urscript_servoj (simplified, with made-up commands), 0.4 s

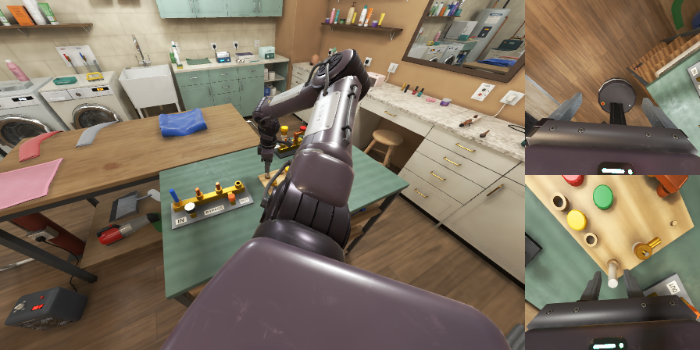R joints 13 113 -53 85 -53 25 69, 265 -670 76, 0 0 -100, -20 98 0, 40. L joints 145 20 -123 96 -75 49 158, 470 100 334, 0 0 -100, 0 -100 0, 110. Torso joints 739. Base. Head -70 44. Camera 82 -81 614, 24 -68 -69, -94 -34 0
right: servoj([0.2279, 1.9741, -0.9256, 1.4884, -0.9202, 0.4430, 1.2013])
right: rq_move(162)
left: servoj([2.5225, 0.3445, -2.1507, 1.6834, -1.3029, 0.8499, 2.7584])
left: rq_move(0)
set_torso([0.739])
set_base([0.000, 0.000, 0.0000])
set_head([-1.2283, 0.7611])

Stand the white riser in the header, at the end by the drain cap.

right: servoj([0.2236, 1.9668, -0.9234, 1.4833, -0.9204, 0.4400, 1.2003])
right: rq_move(255)
set_base([0.000, 0.000, 0.0001])
